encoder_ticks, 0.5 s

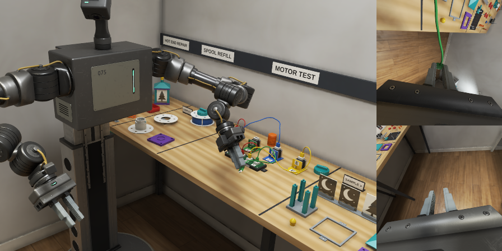R joints 88 84 -103 129 -28 -28 -79, 508 -406 994, 74 20 -64, 26 -97 0, 22. L joints 67 37 -63 117 -75 -49 48, 605 177 992, 71 -21 -68, 67 -10 73, 16. Torso joints 755. Base. Camera 1290 -793 1615, -65 66 -38, 71 71 3
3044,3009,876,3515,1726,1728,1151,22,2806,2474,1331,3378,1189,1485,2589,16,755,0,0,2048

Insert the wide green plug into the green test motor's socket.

3044,3006,876,3515,1725,1726,1153,22,2806,2476,1332,3380,1189,1486,2588,0,755,0,0,2147
